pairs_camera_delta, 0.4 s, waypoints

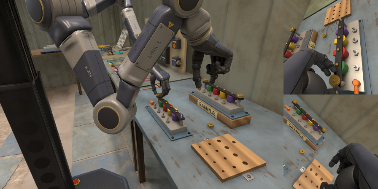R 182 -37 482, 5 91 41, 88 -24 42, 23, tips 15 21 124, 15 73 125, 7 44 74, -10 40 66, -21 39 59. L 86 -6 833, 5 91 40, -74 -24 63, 29, tips 15 -25 124, 24 -69 126, 6 -69 126, -10 -41 66, -22 -39 59. Base. Camera 425, -5 -91 -41

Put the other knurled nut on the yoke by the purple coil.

R: position x=+0 y=+0 z=+0 rotation rx=+0.1 ry=+0.0 rz=+0.0 grip=-1 thumb thumb_x=+0 thumb_y=+0 thumb_z=+0 middle middle_x=+0 middle_y=+0 middle_z=-1 ring ring_x=+0 ring_y=+0 ring_z=+0 little little_x=+0 little_y=+0 little_z=+0 | L: position x=+1 y=+0 z=+1 rotation rx=-2.3 ry=-41.3 rz=-18.4 thumb thumb_x=+0 thumb_y=+0 thumb_z=+0 index index_x=+0 index_y=+0 index_z=+0 middle middle_x=+0 middle_y=+0 middle_z=+0 ring ring_x=+0 ring_y=+0 ring_z=+0 little little_x=+0 little_y=+0 little_z=+0 | base forward=+0 left=+0 turn_left=+0.0
